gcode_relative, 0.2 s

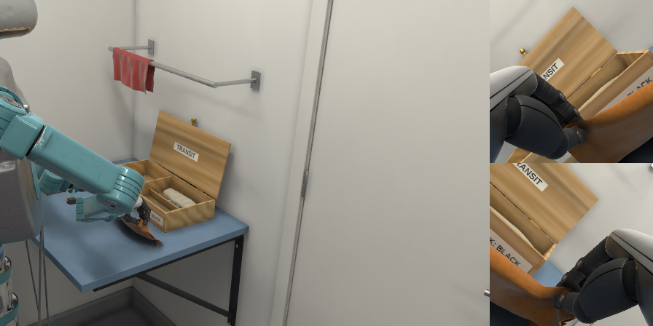R 448 10 893, 54 15 -83, 80 23 56, 0, tips 17 39 124, 21 51 126, 5 46 124. L 406 194 892, 55 10 -83, -82 -14 -56, 0, tips 15 -42 123, 21 -54 125, 4 -52 123. Base. Camera -52 -1382 1675, 49 80 -36, 87 -49 9

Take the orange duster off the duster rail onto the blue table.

T1 G91 G1 X-11.8 Y-2.9 Z-10.2
T2 G91 G1 X-12.0 Y-2.7 Z-10.1
